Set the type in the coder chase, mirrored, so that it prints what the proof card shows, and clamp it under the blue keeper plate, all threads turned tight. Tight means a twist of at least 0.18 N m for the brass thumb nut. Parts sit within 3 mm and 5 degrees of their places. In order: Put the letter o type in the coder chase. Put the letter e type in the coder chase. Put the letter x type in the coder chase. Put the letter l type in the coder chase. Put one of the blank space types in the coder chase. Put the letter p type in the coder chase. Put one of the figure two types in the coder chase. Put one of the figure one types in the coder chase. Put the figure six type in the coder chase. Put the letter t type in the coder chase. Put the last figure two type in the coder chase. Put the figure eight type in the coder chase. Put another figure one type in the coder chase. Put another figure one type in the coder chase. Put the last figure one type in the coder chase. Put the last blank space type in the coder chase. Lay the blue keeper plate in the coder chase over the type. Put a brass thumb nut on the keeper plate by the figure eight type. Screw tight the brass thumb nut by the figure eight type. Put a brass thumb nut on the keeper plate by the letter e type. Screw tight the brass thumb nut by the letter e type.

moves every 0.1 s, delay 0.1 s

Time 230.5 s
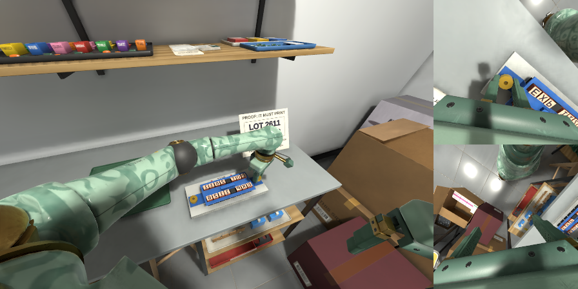C540 R573575261500600500410500543110e630532219 L543628342500600499431500428027e475571317 E526540

L500503499
hold
hold
L500502499500515500500
L500502499500532500500
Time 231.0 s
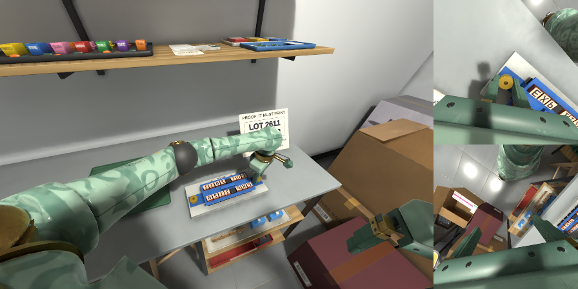C540 R573575262500600500410500543110e630532219 L543629342500600499429500429027e475571317 E526540

L500502499500546500500
L500502499500554500500
L500502499500558500500
L500502499500559500500
L500502499500559500500
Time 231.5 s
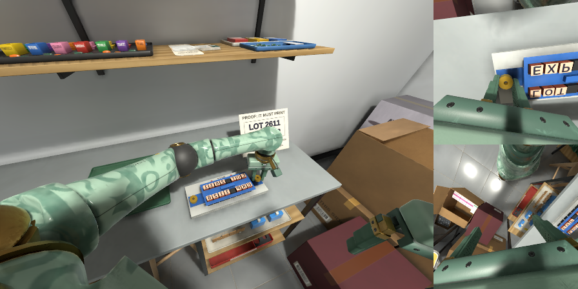C540 R573575262500600500410500543110e630532219 L543629342500600499401500510027e476572317 E526540

L500502499500559500500
L500502499500559500500
L500502499500559500500
L500502499500559500500
L499502499500560500500
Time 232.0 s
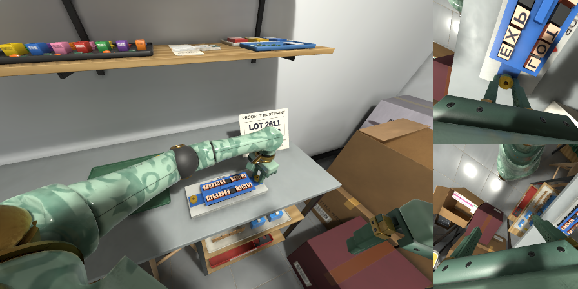C540 R573575262500600500410500543110e630532219 L543629342500600500459500591027e476574316 E526540

L499502499500560500500
L499502499500559500500
L499502499500558500500
L499502499500559500500
L499502499500560500500
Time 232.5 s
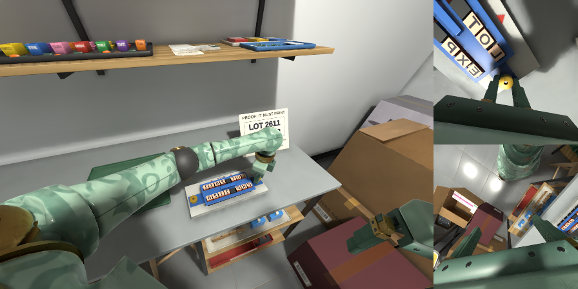C540 R573575262500600500410500543110e630532219 L543629342500600500551500586027e476575315 E526540

L499502500500559500500
L499501500500558500500
L500501500500559500500
L500501500500560500500
L500501500500559500500
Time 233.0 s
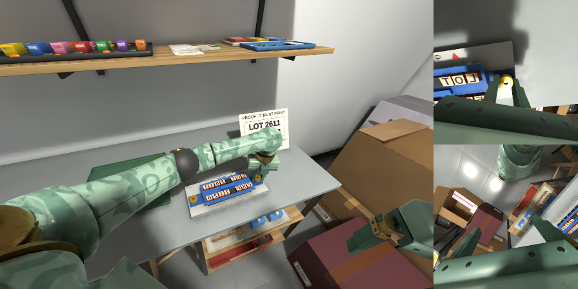C540 R573575262500600500410500543110e630532219 L543629342500600500600500498027e476576315 E526540

L500501500500559500500
L500501500500559500500
L500501500500559500500
L500501499500557500500
L500501499500550500500
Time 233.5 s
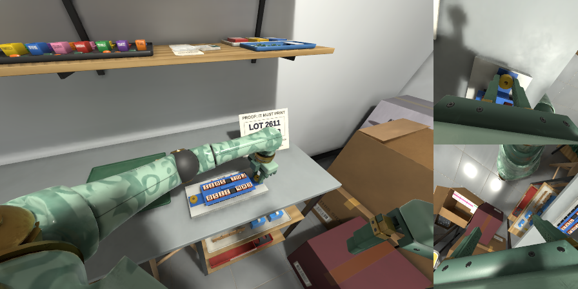C540 R573575262500600500410500543110e630532219 L543629342500600500538500407027e476576315 E526540

L500501499500539500500
L500501499500523500500
hold
hold
hold
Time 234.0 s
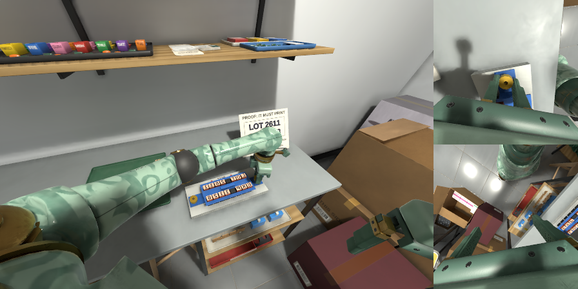C540 R573575261500600500410500543110e630532219 L543629342500600500492500400027e476577314 E526540

L500501499500500500510
hold
hold
hold
L500499499500492500500
L500499500500478500500
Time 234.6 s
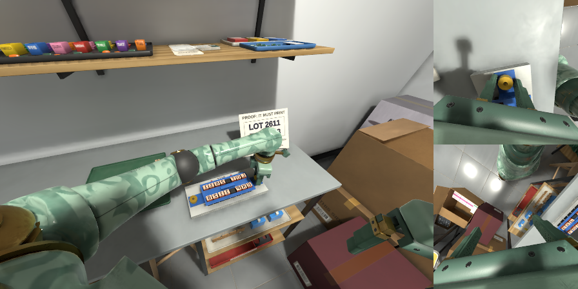C540 R573575261500600500410500543110e630532219 L543630342500600499492499400037e476577314 E526540

L500500500500463500500
L500500500500451500500
L500499499500445500500
L500499499500444500500
L499499500500443500500
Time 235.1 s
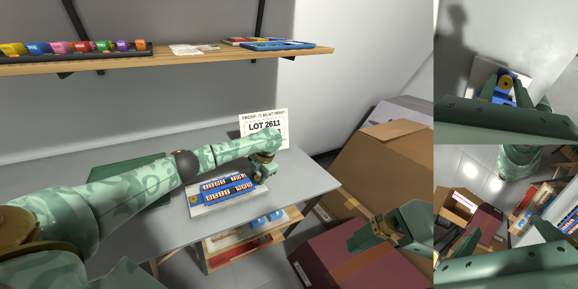C540 R573575261500600500410500543110e630532219 L543630342500600499558499418037e476576314 E526540

L499500500500443500500
L500499500500443500500
L500499500500443501500
L500499500500443501500e500495502
L500500499500443500500
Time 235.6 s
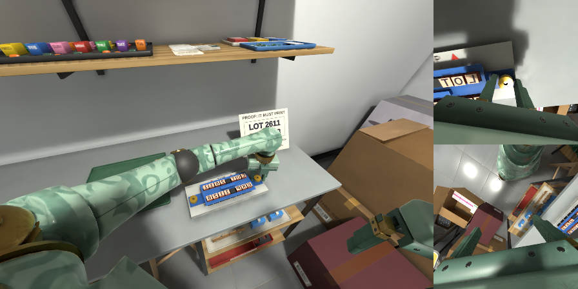C540 R573575261500600500410500543110e630532219 L543630342500600499600500507037e476576314 E526540

L499500500500443500500
L499499500500443500500
L500499500500442500500
L500499499500443500500
L500499499500443500500
